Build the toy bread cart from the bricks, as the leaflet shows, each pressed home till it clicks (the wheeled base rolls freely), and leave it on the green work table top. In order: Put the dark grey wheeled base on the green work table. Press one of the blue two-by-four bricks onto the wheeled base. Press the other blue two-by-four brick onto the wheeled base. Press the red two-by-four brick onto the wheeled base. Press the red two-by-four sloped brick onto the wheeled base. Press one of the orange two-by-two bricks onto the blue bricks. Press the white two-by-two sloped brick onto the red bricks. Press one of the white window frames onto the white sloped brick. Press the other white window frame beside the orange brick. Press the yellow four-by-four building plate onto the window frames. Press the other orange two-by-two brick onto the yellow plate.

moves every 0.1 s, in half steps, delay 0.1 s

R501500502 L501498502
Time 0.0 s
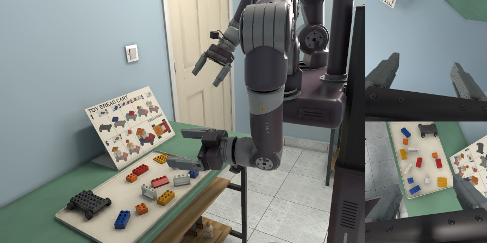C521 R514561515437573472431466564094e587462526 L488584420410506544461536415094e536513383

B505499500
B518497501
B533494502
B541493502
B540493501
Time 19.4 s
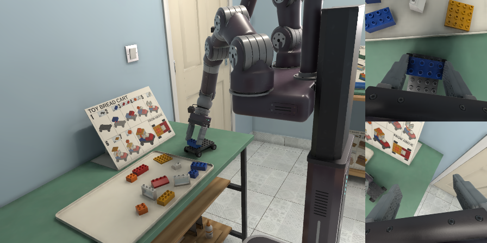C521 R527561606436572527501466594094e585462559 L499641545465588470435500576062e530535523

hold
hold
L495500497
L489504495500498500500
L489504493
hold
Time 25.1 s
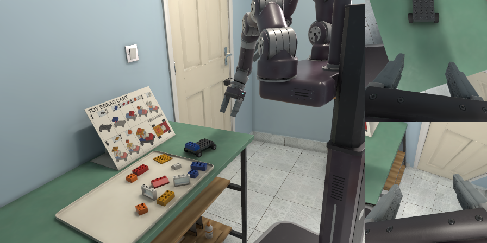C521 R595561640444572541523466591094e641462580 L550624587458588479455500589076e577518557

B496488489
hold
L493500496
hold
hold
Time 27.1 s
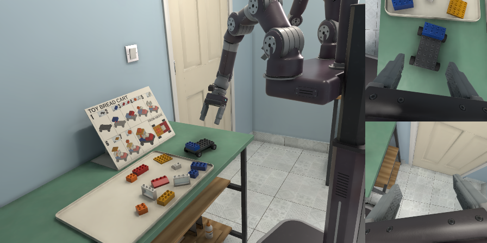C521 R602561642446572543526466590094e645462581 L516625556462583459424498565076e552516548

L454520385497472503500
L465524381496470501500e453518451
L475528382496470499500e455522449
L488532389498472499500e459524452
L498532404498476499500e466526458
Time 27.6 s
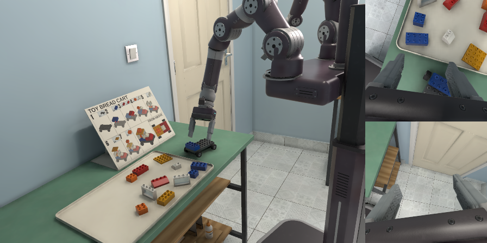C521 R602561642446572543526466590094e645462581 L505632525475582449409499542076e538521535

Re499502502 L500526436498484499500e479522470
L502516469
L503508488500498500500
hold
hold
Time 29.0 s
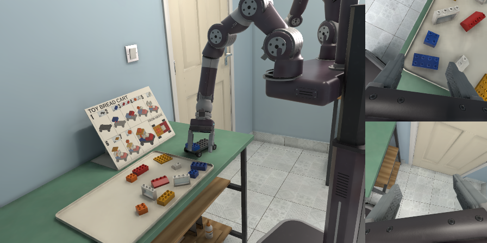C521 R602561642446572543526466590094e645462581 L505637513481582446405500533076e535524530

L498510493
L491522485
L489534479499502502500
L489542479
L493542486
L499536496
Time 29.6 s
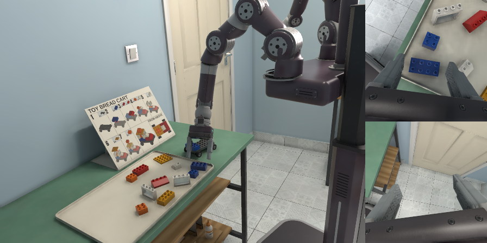C521 R602561642446572543526466590094e645462581 L503646509481582446406500533076e532534528

L502522499
L500510500500500500460
L501504498500500500460
L501502498500500500460
L502502499500500500490
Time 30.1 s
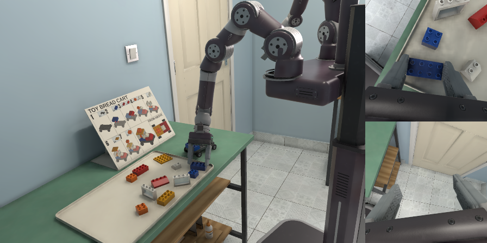C521 R602561642446572543526466590094e645462581 L503650509481582446406500533062e532537529

L502502499500502500490
L502502499500500500490
L502498499
L502486499
L500468500500502500500
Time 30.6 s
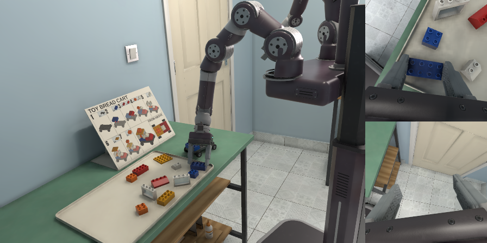C521 R602561642446572543526466590094e645462581 L503649509481582446406500533062e532536529

L496446515500508500500
L490434539500514500500
L486440571498524499500
L484452599498536499500
L492466616500542500500
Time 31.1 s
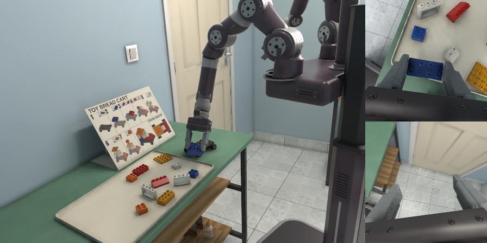C521 R602561642446572543526466590094e645462581 L500634524470581450414500551062e537524535

L504480619502544501500
L514498605502540499500
L519512584501534498500
L514518551501522498500
L505514522
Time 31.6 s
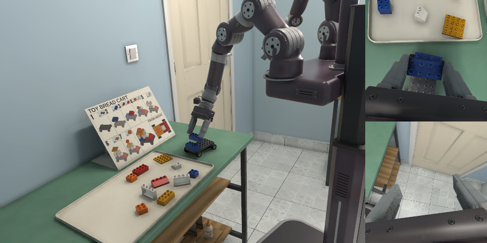C521 R602561642446572543526466590094e645462581 L502634549457581461434501575062e545525546

L501508504502502501500
hold
hold
hold
hold
L504506501
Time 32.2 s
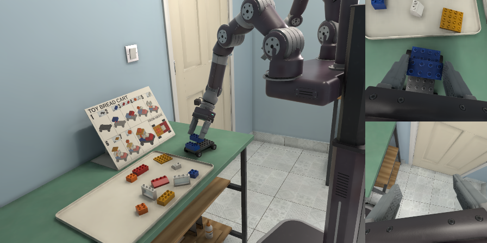C521 R602561642446572543526466590094e645462581 L502636550456582462435500576062e546526546

L506512502
L504514499
L502512499
L500508500
L499508498
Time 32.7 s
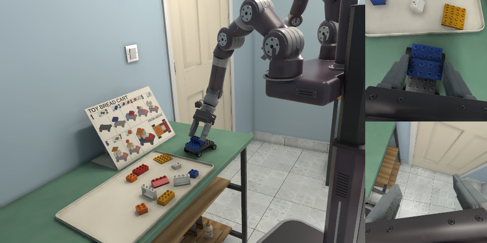C521 R602561642446572543526466590094e645462581 L503639550456582462435500576062e546530547

L499510496
L499508498
L501506498
L501506498
L501504498
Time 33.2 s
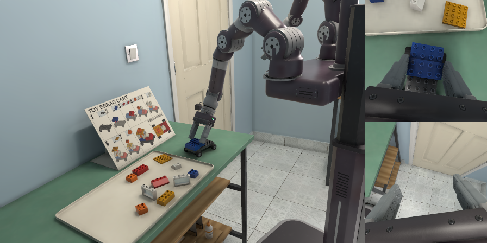C521 R602561642446572543526466590094e645462581 L503642550456582462435500576062e545532547

L501502498
L500502500
hold
L501502498
L501502496
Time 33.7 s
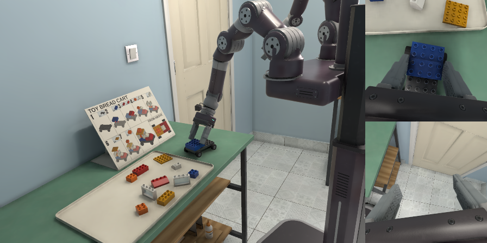C521 R602561642446572543526466590094e645462581 L503642550456582462435500576062e545533547

L501504496
L499506498
L499508498
L499512498502500499500
L499518496
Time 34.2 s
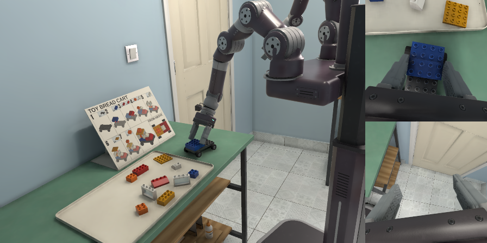C521 R603561642446572543526466590094e645462581 L503642550456581462435500576062e545533547

L497522495
L495524495501500496500
L495528495
hold
hold
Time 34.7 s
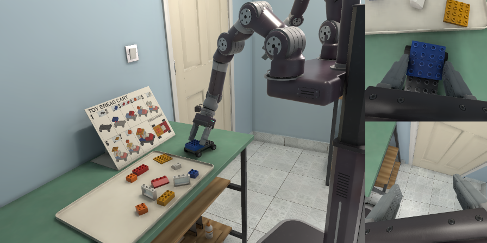C521 R603561642446572543526466590094e645462581 L503644550456582462435501576062e544534547

hold
hold
hold
hold
hold
L499514496502500499500
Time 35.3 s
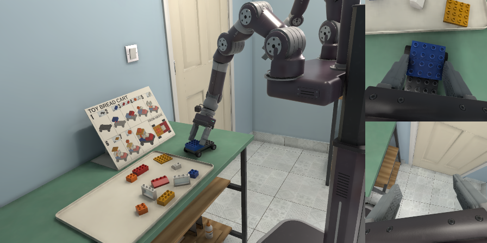C521 R603561642446572543526466590094e645462581 L503644550456582462435501576062e544534547

L501504498502500499514
L501502498
L501498498502500501500
hold
hold
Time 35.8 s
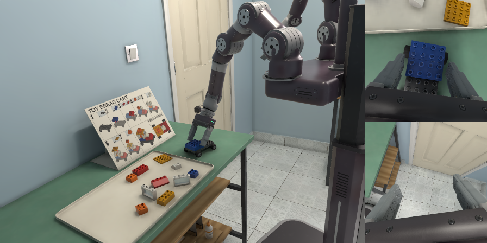C521 R602561642446572543526466590094e645462581 L503644549457582463435500576076e545534547

hold
L500496500
L498482499
L495466497501502498500
L478452496502512492500
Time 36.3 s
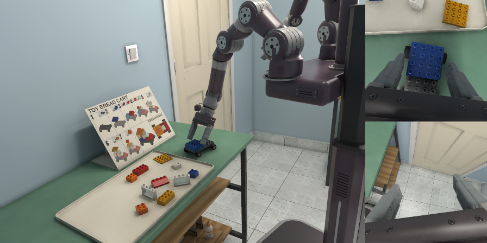C521 R602561642446572543526466590094e645462581 L502640549457582463435500576076e545530546

L454446494506524485500
L419460487510544478500
L392476478513560474500
L381486465515568481500
L380490454517574492500
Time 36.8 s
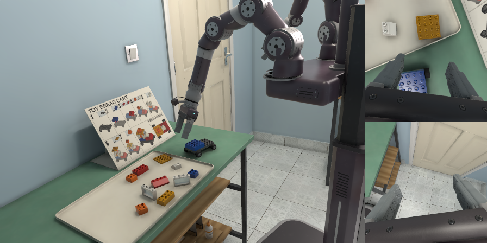C521 R602561642446572543526466590094e645462581 L479631545463592490475500597076e528517532

L386496439515574504500
L395500427515572512500
L407506414513570522500
Re499500504 L420512405508568531500e496574387
Re498500506 L435514402505560535500e503580400
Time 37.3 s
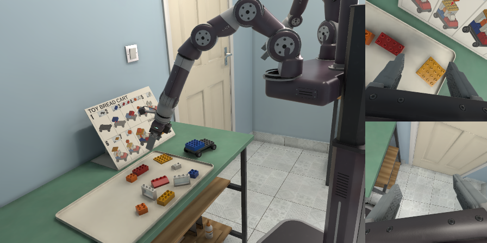C521 R602561642446572543526466590094e645462581 L452632525458586528543491590076e517526503

Re498500506 L451520411504550534500e508584413
Re499500504 L473518439502532525500e510566445
Re499500504 L490514468500514516500e507540473
L499506489500504508500e504520491
hold
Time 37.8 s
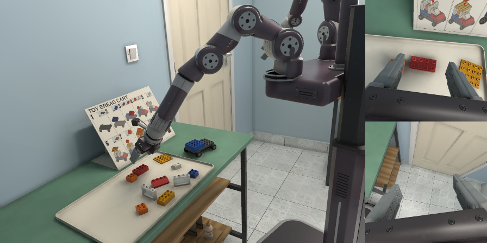C521 R602561642446572543526466590094e645461582 L445637511452577542566500575076e518540490

hold
L502500499
hold
hold
hold
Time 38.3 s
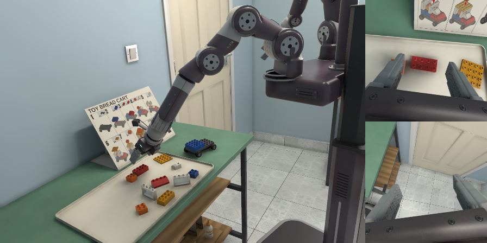C521 R602561642446572543526466590094e645461582 L445637511451577542565500576076e519540490

hold
hold
L502496501
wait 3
L498508506500500500495
L493522511
L488536513502500501500
L488544513
L494542509
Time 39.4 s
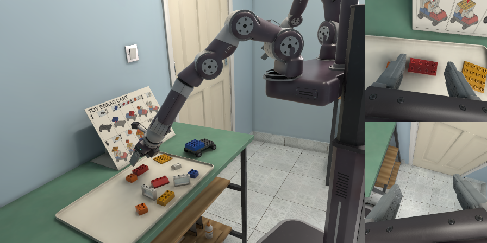C521 R602561642446572543526466590094e645461582 L443643514452577543566499575071e516549491

L499534504
L502520501
L502510501500500500460
L502502501500500500460
L502500501499500502460
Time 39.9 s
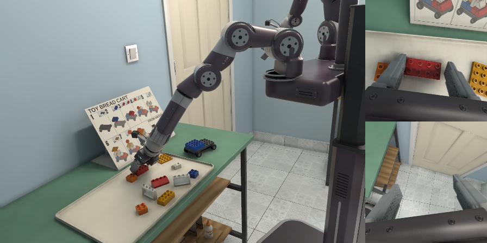C521 R602561642446572543526466590094e645461582 L442650515452577543566499575062e516554492

L502500501499500502490
L502500499500500500490
L502500499500500500490
L502498501
L502484501
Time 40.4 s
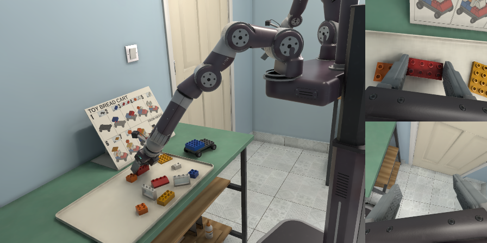C521 R602561642446572543526466590094e645461582 L442650515452576543566499575062e516554492

L503468503500498500500
L506452516502492494500
L513444537502486486500
L525450564502472478500
L539464589501460471500
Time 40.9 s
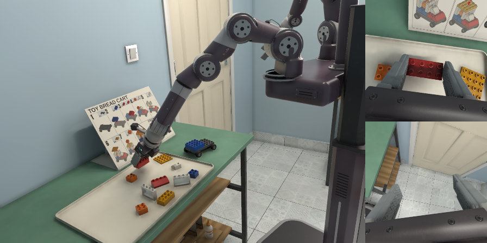C521 R602561642446572543526465590094e645461582 L443640520453579539558495581062e516539498

L553474597500452469500
L566478594495448470500
L579480585492448475500
L589482577491446481500
L601486564487444486500
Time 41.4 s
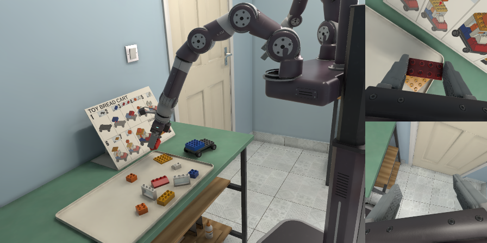C521 R602561642446572543526466590094e645461582 L459634545461591516513489599062e517521524

L609490551484444492500
L614494540484444500500
L619496529481444508500e570496587
L619498512481446518500e578508580
Re499502504 L615504501481450526500e585526570
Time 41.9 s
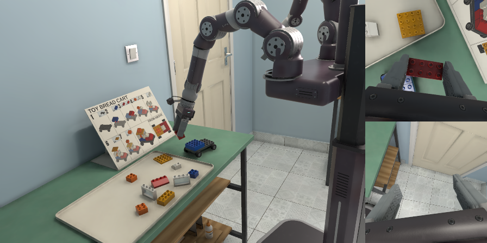C521 R602561642446572543526466590094e645461582 L489632556461590482461502592062e535518547

Re499500504 L600510495484458531500e582540557
L581514490486466529500
L548514490491480518500
L520514493496492507500
hold
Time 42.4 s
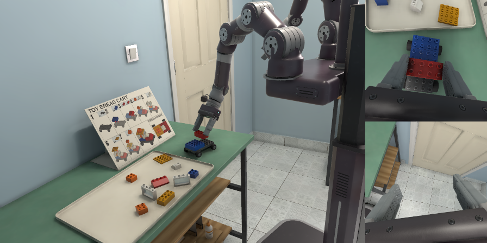C521 R602561642446572543526466590094e645461582 L509635555451577458435500576062e550527557

hold
hold
hold
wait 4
L499500498
hold
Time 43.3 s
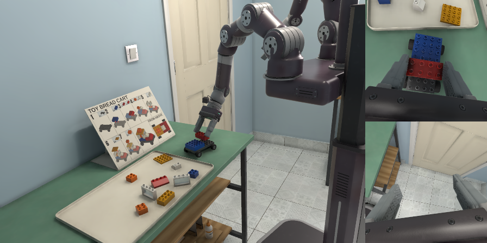C521 R602561642446572543526466590094e645461582 L509636555451577458435500576062e549527557

hold
hold
L501504498
L499510498
L499512498
L501512498
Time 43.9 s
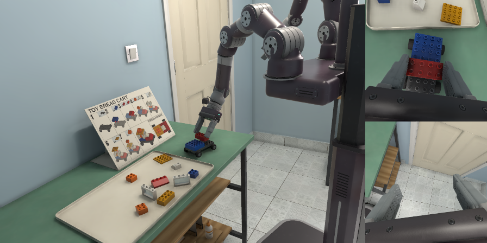C521 R602561642446572543526466590094e645461582 L509637555451576458435500576062e549529557

L501510498
L501510498
L499508498
L499508498
L499506498
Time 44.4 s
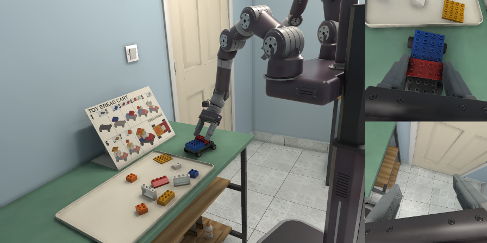C521 R602561642446572543526466590094e645461582 L508641555451577458435500576062e549532557

L501506498
L501504498
L501502498
L500502500
hold
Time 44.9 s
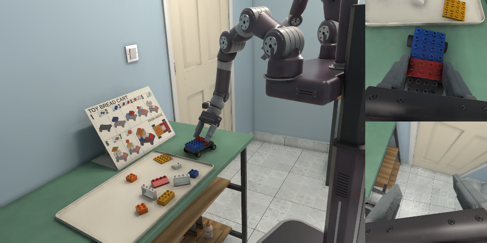C521 R602561642446572543526466590094e645461582 L508642555451576458435500576062e549534557

L501502498
L501504496
hold
L499506498
L499508498
